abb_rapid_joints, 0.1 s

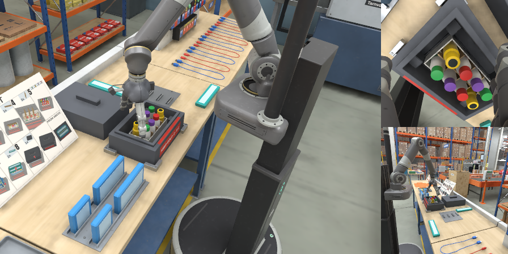R joints -31 27 15 119 -25 41 78, 395 318 162, 2 -1 -100, 84 -54 2, 152, tips 0 -92 176, 30 88 181, 0 90 178, -30 90 178. Torso joints 904. Base. Camera -308 1117 965, 39 -69 -61, -81 -57 12
MoveAbsJ [-30.9,26.8,15.4,119.5,-24.5,40.8,78.1], vmax, fine, tool0;
g_MoveTo 152.3;
Set_thumb [0.0,-92.0,176.0];
Set_index [30.3,88.3,181.0];
Set_middle [0.0,89.7,178.3];
Set_ring [-30.3,90.4,177.9];
Set_torso [904.1];
Set_base [0.0,0.0,0.0];

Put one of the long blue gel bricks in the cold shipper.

MoveAbsJ [-31.4,26.2,16.0,119.2,-24.7,41.9,77.3], vmax, fine, tool0;
g_MoveTo 137.0;
Set_thumb [0.0,-80.0,175.6];
Set_index [30.3,78.8,177.8];
Set_middle [0.0,78.2,177.9];
Set_ring [-30.3,78.0,178.0];
